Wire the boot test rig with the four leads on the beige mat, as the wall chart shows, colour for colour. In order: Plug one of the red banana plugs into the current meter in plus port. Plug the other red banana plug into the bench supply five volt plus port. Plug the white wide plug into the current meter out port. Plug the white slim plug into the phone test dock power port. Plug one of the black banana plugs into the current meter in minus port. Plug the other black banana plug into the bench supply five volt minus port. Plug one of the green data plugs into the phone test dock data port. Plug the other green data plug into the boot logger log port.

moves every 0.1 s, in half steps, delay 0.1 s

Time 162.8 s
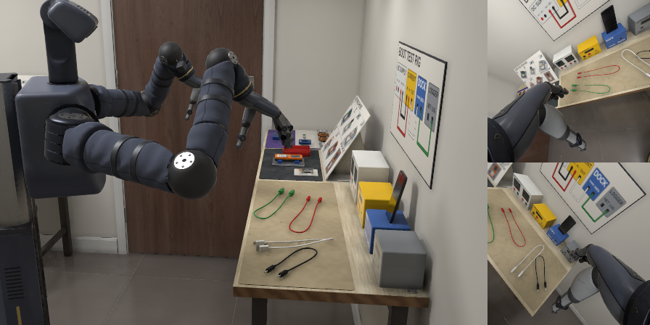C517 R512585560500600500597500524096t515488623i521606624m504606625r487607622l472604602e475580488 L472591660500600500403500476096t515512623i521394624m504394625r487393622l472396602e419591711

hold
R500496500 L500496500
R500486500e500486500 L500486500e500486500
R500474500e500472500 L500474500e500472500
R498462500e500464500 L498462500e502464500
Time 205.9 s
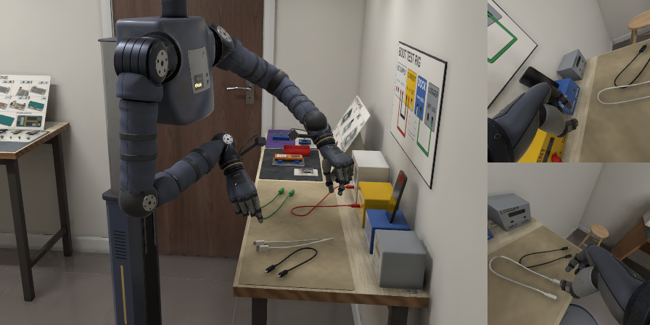C517 R512644584535593506515500401009t515530624i516563626m506544574r490540566l478540560e437618551 L571637618507599488449514585012t515473624i515434625m506457574r490460566l478461560e532573719

hold
hold
hold
R500508500 L485498510502492500500t501501500i500498500
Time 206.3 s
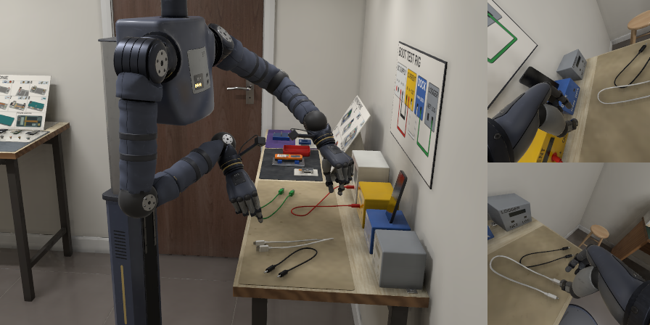C517 R512643585535593506516500401009t515530624i516563626m506544574r490540566l478540560e437618551 L571637618507599488449514585012t515473624i515434625m506457574r490460566l478461560e532572719

R498520502 L466496524502480502500
R496534504 L444492540502466502500t500501500
R496542504 L429488551504456504500
R498542504 L427488554504456504500
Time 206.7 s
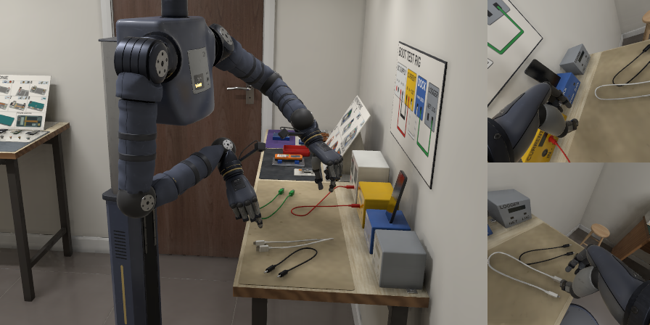C517 R512649585535593506516500401009t515530624i516563626m506544574r490540566l478540560e435618551 L562636624507599491435512575014t515474624i515433625m506457574r490460566l478461560e526574723

R498538502 L438490546504460502500
R500526502 L459494530504472502500
R500514500 L477496514502486502500
hold
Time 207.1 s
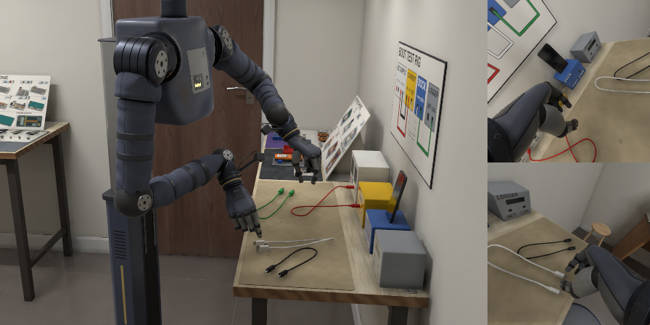C517 R511656586535593506516500401009t515530624i516563626m506544574r490540566l478540560e434618551 L551634633507600495418509556014t515474624i515433625m506457574r490460566l478461560e517575729

R500502500 L498502502500498500500
R500500500
L498500500
R500500498
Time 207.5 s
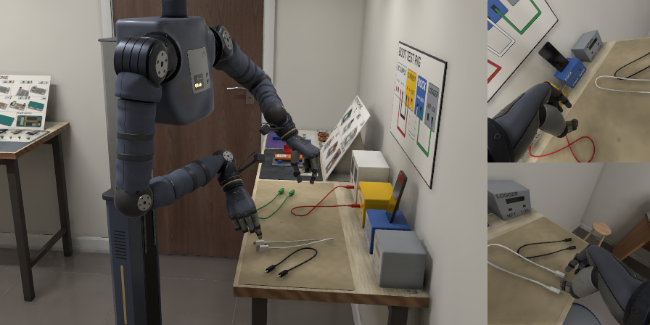C517 R512656586535593506516500401009t515530624i516563626m506544574r490540566l478540560e434618551 L550634633507600495417509555014t515474624i515433625m506457574r490460566l478461560e516576729

R503508494e507500489
R509518489
R513528487500498500500
R513534485
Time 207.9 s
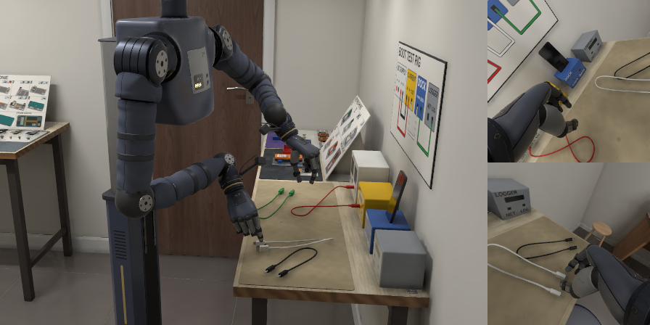C517 R513659584535593506516500401009t515530624i516563626m506544574r490540566l478540560e435618550 L550634633507600495417509555014t515474624i515433625m506457574r490460566l478461560e516576729

R509532489
R504528496
R502518500
R500508500
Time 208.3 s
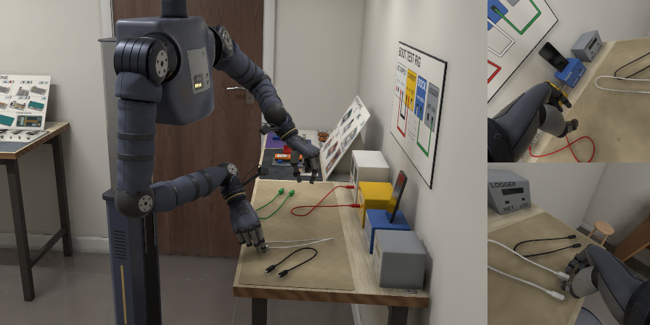C517 R514665582535593506517500401009t515530624i516563626m506544574r490540566l478540560e435618549 L550634633508600495417509555014t515474624i515433625m506457574r490460566l478461560e516576729

hold
R500502500
hold
R500500500
Rt500505500i500496500
Rt500506500i500495500
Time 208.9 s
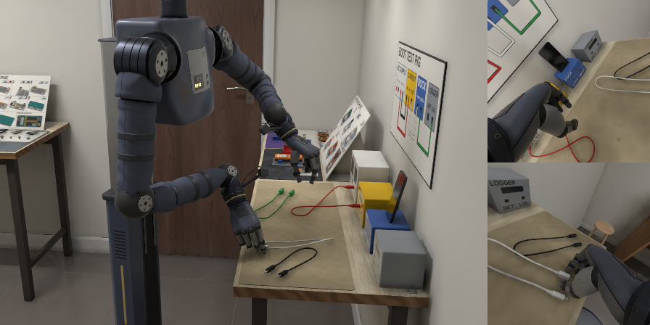C517 R514666582535593506517500401009t515530624i516563626m506544574r490540566l478540560e435618549 L550634633508600495417509555014t515474624i515433625m506457574r490460566l478461560e516576729

Ri500495500
Rt500505500i501494500
Rt500505500i501494500
Rt500505500i501494500
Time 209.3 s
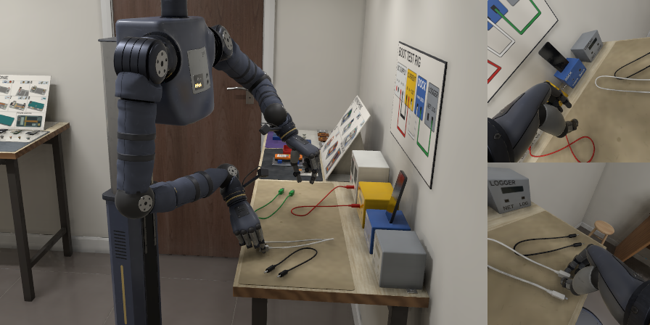C517 R514666582535593506517500401001t515535625i516558626m506544574r490540566l478540560e435618549 L550634633508600495417509555014t515474624i515433625m506457574r490460566l478461560e516576729

Rt500505498i501495498
Rt501511496i502490496m500500497r500500497l501500498
Rt501517493i502485493
Rt501512496i501489496m500500497r500500497l501500497
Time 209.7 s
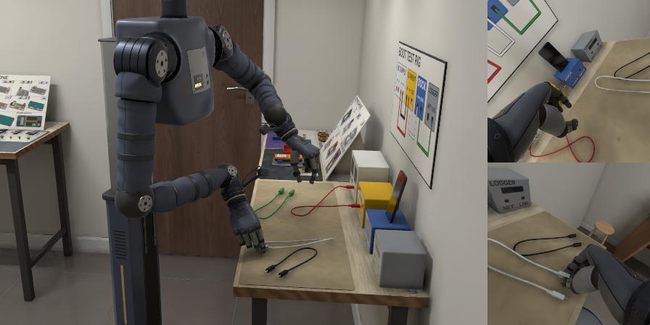C517 R514666582535593506517500401000t515536625i517556626m506544574r490540566l479540559e435618549 L550634633508600495417509555014t515474624i515433625m506457574r490460566l478461560e516576729

Rt501507498i501493498m500500497r500500497
Rm500500497r500500497l500500498
Rt501506498m500500497r500500497l500500498
Ri501492497m500500497r500500497l500500498
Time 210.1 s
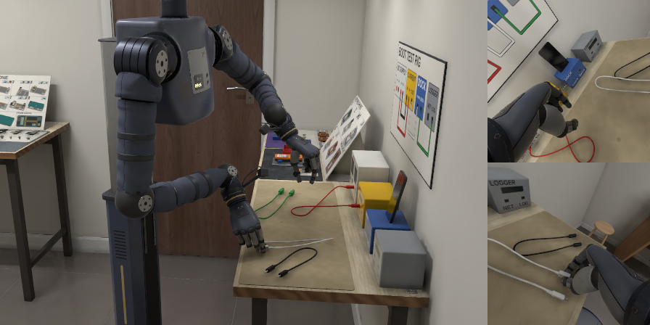C517 R514666582535593506517500401000t515537624i516556626m506544569r490540562l479540556e435618549 L550634633508600495417509555014t515474624i515433625m506457574r490460566l478461560e516576729

hold
R500498500t501507498i501493497m500500497r500501498l500501498 L500500498
R500494500 L495500490496496496500
R500488500 L488500481491492493500
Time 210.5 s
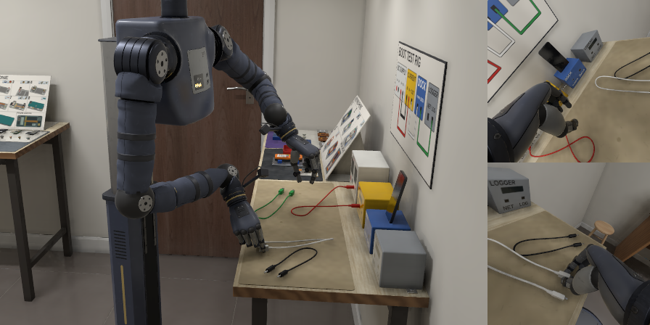C517 R514666582535593506517500401000t515536624i516556625m507544566r490540559l479540554e435618549 L550634633507600495417509555014t515474624i515433625m506457574r490460566l478461560e517576729

R500474500500498500500m500501499r499501499l500501499 L477500468483488488500
R502460500502494500500e505498485 L469498457476482482500e468554479
R506444499506488501500e508496477 L465498449474480479500
R510432497508482503500e509494473 L464500445472478477500
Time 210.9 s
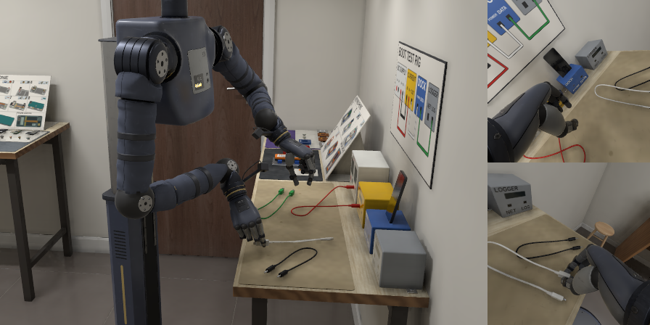C517 R515661583535593508519501402000t515536624i516556625m507545564r490541558l478541552e435618548 L546634627517597484414522546014t515474624i515433625m506457574r490460566l478461560e512584726

R514428497511476505500e513494467 L464502445471478475500
R518434498515470507500e520492462 L464500445473478475500
R526452501519460510500e525488451 L464500445475478474500
R532470501522450514500e530482443 L466500445475478472500
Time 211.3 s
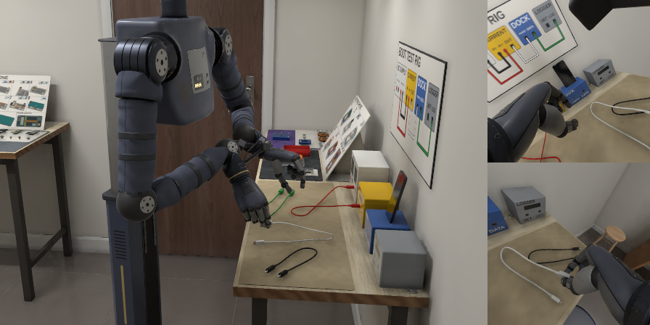C517 R517646583529593521535510407000t515536624i516556625m507545564r490541557l478542552e438616541 L540633614537588470414545525014t515474624i515433625m506457574r490460566l478461560e499599717

R536484500524444518500t501508498r500501500e536478440 L466502445477480472500
R538490500524442522500t501510497i501491497m500500499r500501499l500500499e544476443 L466502445477480472500
R540494502523442524500t502512496i502490496e557474450 L471500453481484476500
R543494504521440524500t502513496i502488496r500501499 L476500462486488481500
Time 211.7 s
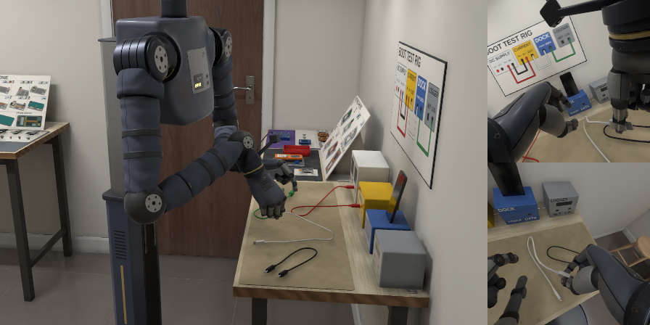C517 R524642584504590543565530430000t515537624i516556625m507545564r490542557l478542552e446612529 L533633602558572463423564502014t515474624i515433625m506457574r490460566l478461560e486611702

R543494506519440526500t502514495i503486495m500500499 L488500479491492489500
R543494506515442529500t502515494i503485494r500501499 L495500490495496494500
R543496508513442529500
R541496512511442529500
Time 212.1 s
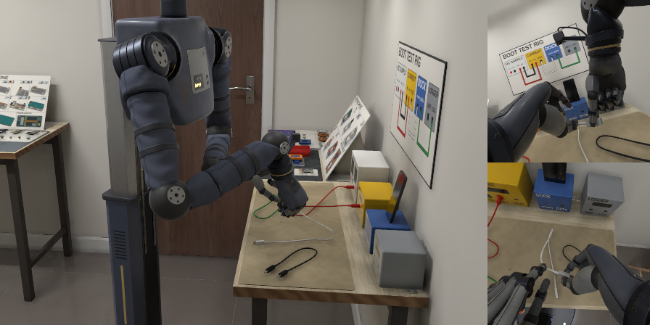C517 R531640585467581548580551468000t516537624i518556626m507545563r490543556l478542551e463606524 L530633597567563462430571493014t515474624i515433625m506457574r490460566l478461560e482614694

R535494512507446527500t502515495i501485494
R529494511504456524500
R519496506502470516500t502513496i501487495
R508498503501484508500t502511496i501489496
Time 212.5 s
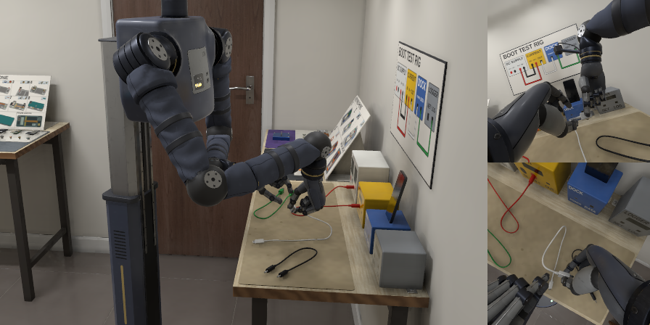C517 R537639587435569533573568502000t516537624i517556625m507545563r490543556l478542551e482600529 L530633597567563462430571493014t515474624i515433625m506457574r490460566l478461560e482614694

R502500502t502506498i500494498 L498500500
hold
R500500500500500498500m500500501r500500501
Rt501507498
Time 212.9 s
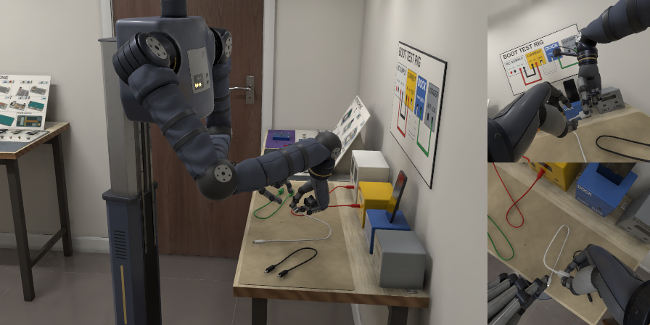C517 R538638587430566529570571508000t516536624i516556625m507545563r490543556l478542551e486598530 L530633597567563462430571493014t515474624i515433625m506457574r490460566l478461560e482614694

L502500500
L505504493504498500500
L509508485508496499500
R500500498 L514514476510494499500
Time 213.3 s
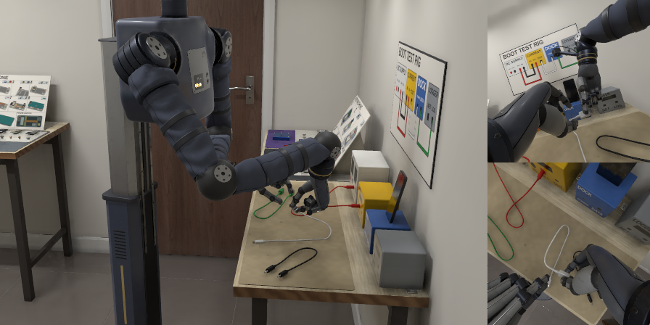C517 R538638588431566528571570508000t516536624i516556625m507545564r490543557l478542551e486598530 L530633597568564463430571493014t515474624i515433625m506457574r490460566l478461560e482615693

L517516474510494499500
L518516478508496499500
L515514486
L509508493
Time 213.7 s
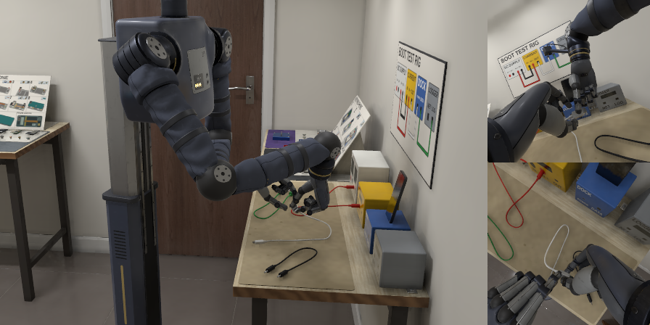C517 R538638587431566529571570508000t516536624i516556625m507545564r490543557l478542551e486598530 L534636592570565470430572495014t515474624i515433625m506457574r490460566l478461560e482617686

L506504497
hold
hold
hold
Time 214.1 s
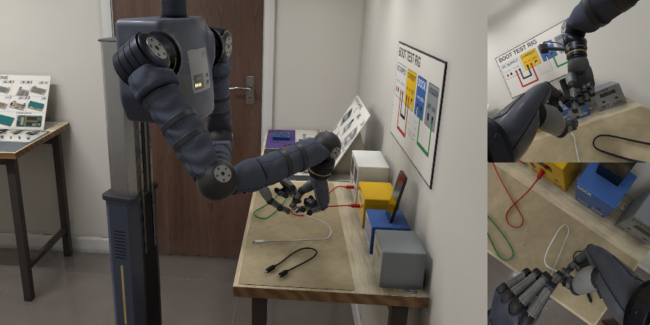C517 R538638587431566529571570508000t516536624i516556625m507545564r490543557l478542551e486598530 L535638591569565470430572495014t515474624i515433625m506457574r490460566l478461560e482617685

Lt500494500i500504500
hold
Rt499507498r500499500l501500501 Li500505500
Lt500495500i500505500
Lt500495500i500505500
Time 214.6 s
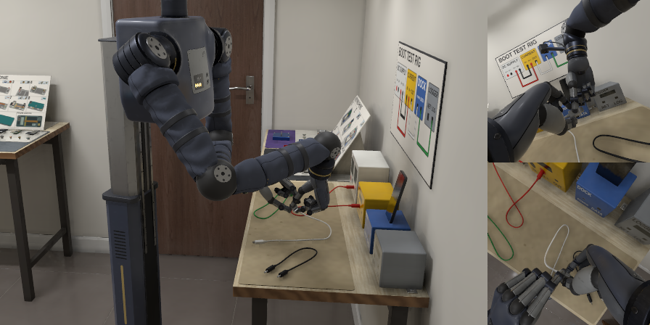C517 R538638587431566529571570508000t516536624i516556625m507545564r490543557l478542551e486598530 L535638591569565470430572495007t515469625i516436625m506457574r490460566l478461560e482617685

Lt500501500i500505500
Lt501495498i501505498l501500499
Lt501486495i502513495m500500497r500500498l501500497
Lt502477491i504519491r500500497
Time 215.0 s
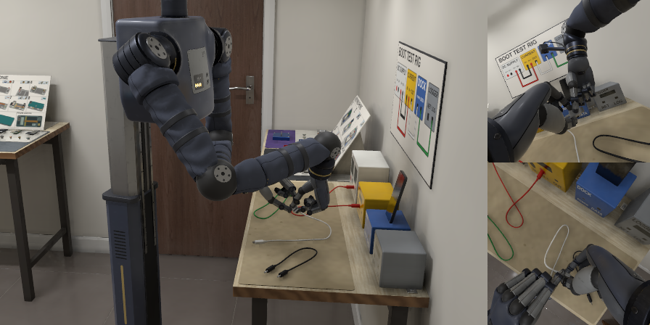C517 R538638587431566529571570508000t515537624i516556626m507545564r490542557l479542552e486598530 L535637591569565470430572495005t515469625i515440626m506457574r490460566l479461560e482617685

Lt502477491i504521491m500500497
Lm500500497r500500497l501500497
Lt502479492m500500497r500500497
Lm500500497
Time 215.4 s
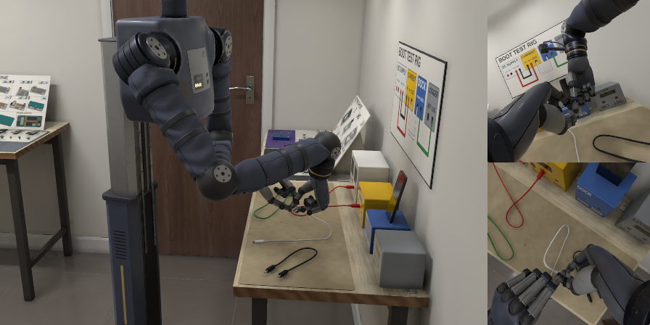C517 R538638587431566529571570508000t515536624i516556625m507545564r490542557l479542552e486598530 L535638591569565470430572495002t515466624i518440625m506456570r490460562l479461556e482617685

Lt503479492m500500497r500500497l500500498
hold
Rt501504499i501496499 Lm500500497r500499497l500500498
Rt501500500i500499500
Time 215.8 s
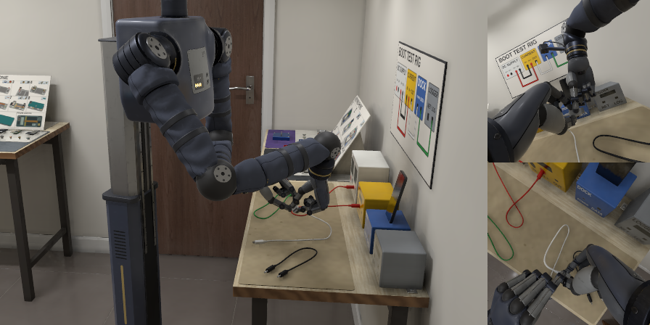C517 R538638587431566529571570508000t515536624i516556625m507545564r490542557l479542552e486598530 L535638591569565470430572495002t515466624i518440625m506456567r490460559l479461554e482617685

Rt500498500i500502500 Lt504479492m500500497l500499498
Rt500497500i500503500
Rt500497500i499504500 Lm500499498r499499499
Rt500494500i499507500m500500502r500500502l500499502
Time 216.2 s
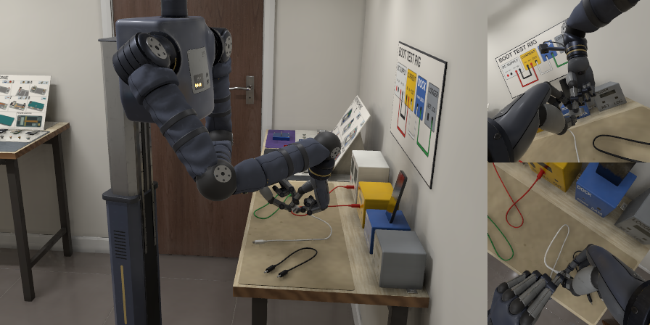C517 R538638587431566529571570508002t515534624i516558626m507545564r490542557l479542552e486598530 L535638591569565470430572495002t515466624i518440625m506456564r490459557l479460552e482617685

Rt500496500m500499505l500498504 Ll500499500
Rm500498507r500498506l500499503 Lr500499499
Rm500499506l500500503
Rm499501503r500500504l500500503
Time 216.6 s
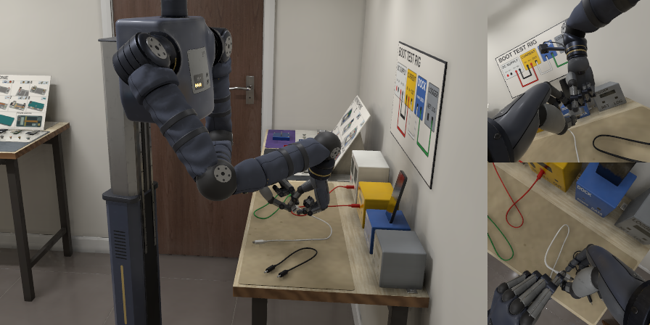C517 R538638587431566529571570508010t515529624i515564626m507544568r490542560l478540555e486598530 L535638591569565470430572495003t515466624i518440625m506455563r490458557l478459551e482617685

Rm499500502r500500502l500500502
Rm500500502r500500502l500500502 Lt505479492r500499499l500499499
Rm500500502
Rm500500502r500500502
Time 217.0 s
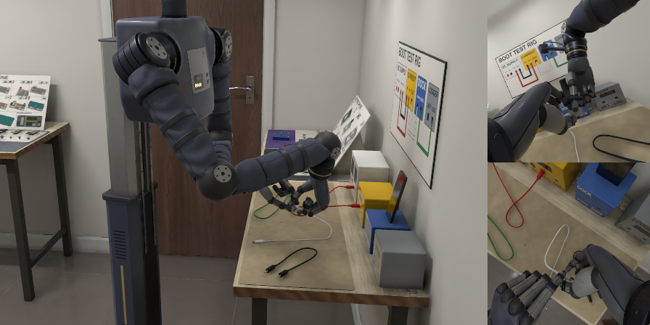C517 R538638587431566529571570508010t515529624i515565626m506543572r490541564l478540558e486598530 L535638591569565470430572495003t516466624i518440625m506455563r490458556l478459551e482617685

Rl501499501
Le518500498
Le544498498
Le560494494
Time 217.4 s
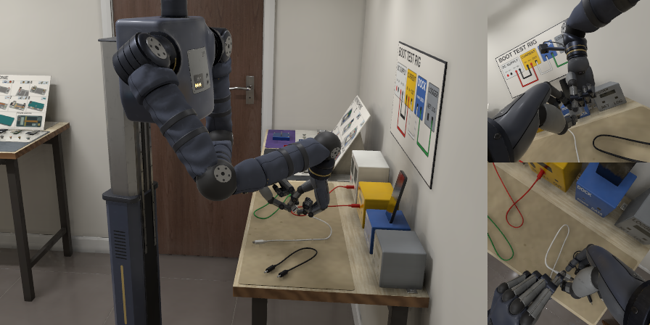C517 R538638587431566529571570508010t515529624i515565626m506543574r490541566l479539559e486598530 L535638591570565470430572495003t517466624i518440625m506455563r490457556l478458550e484617685

Le563492492
Le563490488
Le547490489
hold
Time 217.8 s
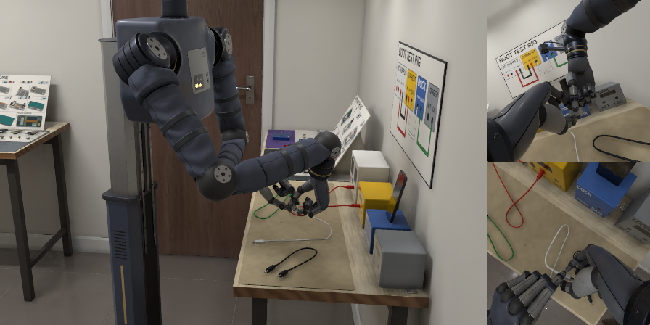C517 R538638587431566529571570508010t515529624i515565626m506543574r490540566l479539559e486598530 L535638591570565470431572495003t517466624i518440625m506455563r490457556l478458550e497615684

hold
hold
R504496496
R511492487
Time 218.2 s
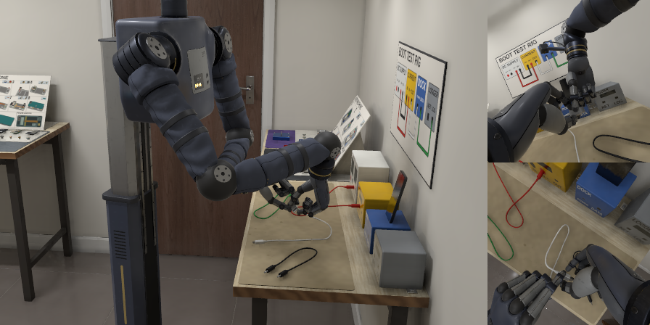C517 R538638587431566529571570508010t515529624i515565626m506543574r490540566l479539559e486598530 L535638591570565470430572495003t517466624i518440625m506455563r490457556l478458550e499614683

R520484476500500502500
R523480470 L502500502500498502500
R525478469 L507502507501490506500
R523480472 L516504515499482510500
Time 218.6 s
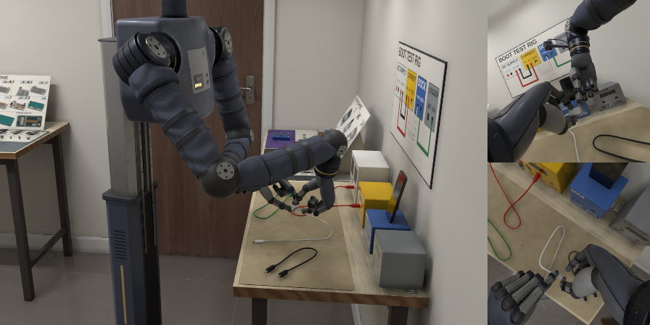C517 R542635583430566529570571508010t515529624i515565626m506543574r490540566l479539559e488596529 L536638591569566471430571495003t517466624i518440625m506455563r490457556l478458550e499614683

R518484480 L529506527496470517500
R509492487 L544508542492458523500e488506483
R503496494 L551512549489450527500t505478492e490506479
R502498498 L555512551487448527500e473510473
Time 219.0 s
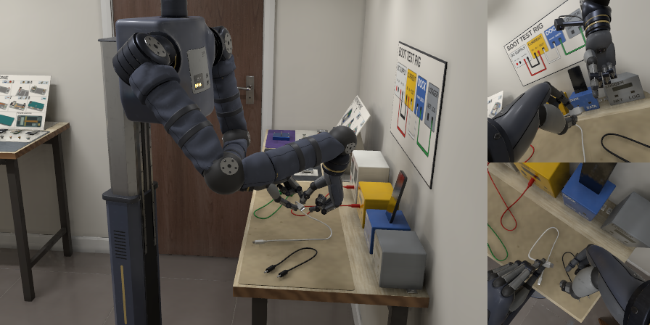C517 R546632578430566529570571508010t515529624i515565626m506543574r490540566l479539559e490593528 L541639597566573483425562477003t517466624i518440625m506455563r490457556l478458550e497616681

L556514555483446526500e461512470
R500500502 L554514557480444524500
L556512557476444521500
R500500500 L556512557474446517500
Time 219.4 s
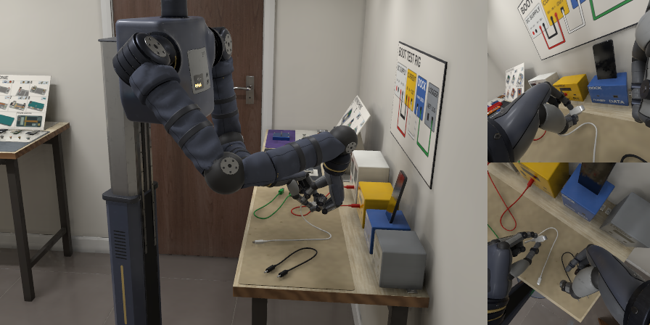C517 R546632578430566529570571508010t515529624i515565626m506543574r490540566l479539559e491593528 L553643609554584497431542441003t519466624i518440625m506455563r490457556l478458550e491618675

L556514557473446515500t501479492
R500500500 L556514559471444511500
L554514557471446507500e513498475
L552518553470450503500e525494485
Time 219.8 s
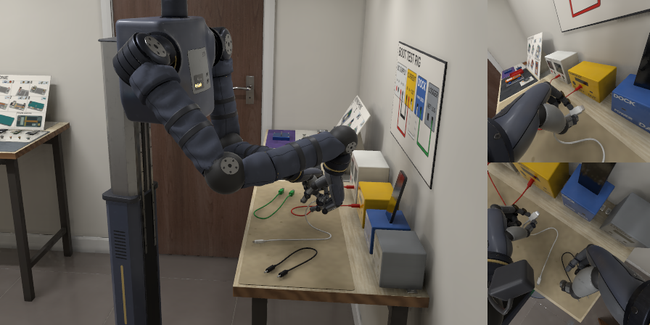C517 R546632578430566529570571508010t515529624i515565626m506543574r490540566l479539559e491593528 L565646622545589498458520412003t519466624i518440625m506455563r490457556l478458550e491618668

L548522541476460500500e527494489
L545526532484470500500
L540532516490482499500
L537534504
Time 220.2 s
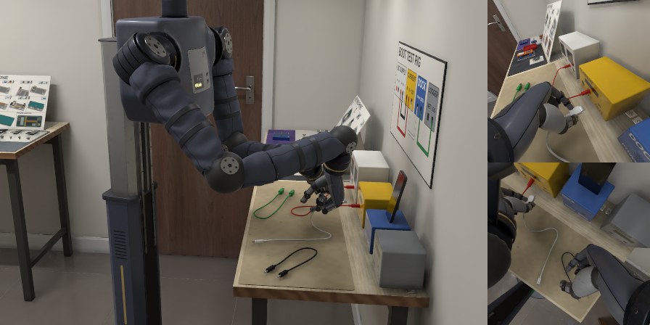C517 R546632578430566529570571508010t515529624i515565626m506543574r490540566l479539559e490593528 L575651631545589496487502401003t519466624i518440625m506455563r490457556l478458550e495617666

L530532497500498500500
L524526498
L514518499
L508508499
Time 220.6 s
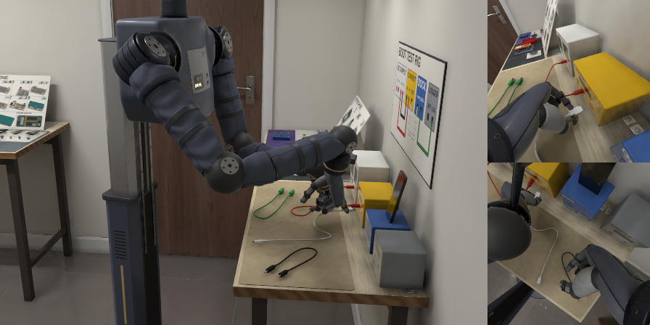C517 R546632578430566529570571508010t515529624i515565626m506543574r490540566l479539559e490593528 L582658631545589497491501400003t519466624i518440625m506455563r490457556l478458550e499616662

hold
hold
Lt500479492
hold
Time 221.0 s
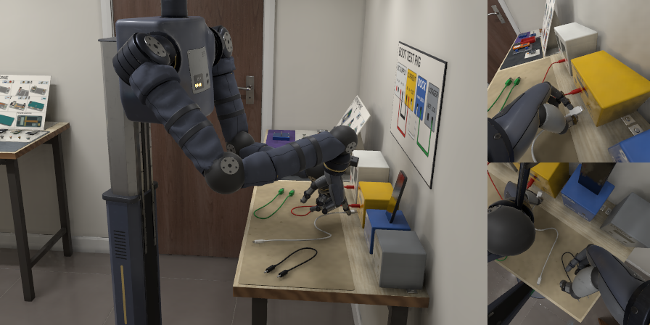C517 R546632578430566529570571508010t515529624i515565626m506543574r490540566l479539559e491593528 L583659631545589496490501400003t519466624i518440625m506455563r490457556l478458550e500616662

R500500500500500498500 L498498502
R506502501497498490500 L492492503
R513504505494494479500 L482484502
R521506510490488461500 L470472499498504500500
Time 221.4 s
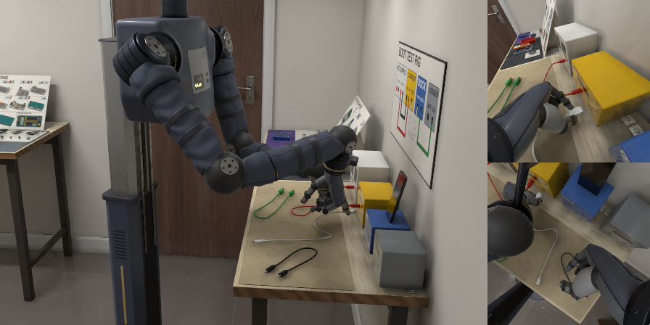C517 R547633578433570527573567508010t515529624i515565626m506543574r490540566l479539559e490593527 L582658632545589496490501400003t517466624i518440625m506455563r490457556l478458550e498616663

R527508511487484447500 L459466496494510503500
R531510511486484439500 L450468487487522507500e468508539
R531514511490482437500 L447476473479534512500e465506548
R531514511493482434500 L448482463472546517500e465504550
